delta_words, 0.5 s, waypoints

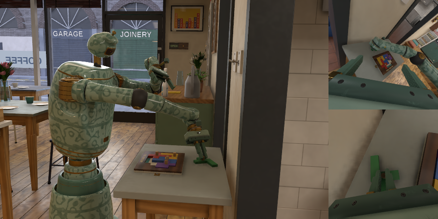R 188 435 1328, 25 79 -56, -92 1 -40, 12. L 3 128 1626, 37 50 -79, -75 -34 -57, 110. Base. Camera 466, 0 16 99, 100 -2 0

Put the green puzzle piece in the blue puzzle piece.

R left 6 up 25 near 1 ccw 5 close 12 L right 0 B500500500
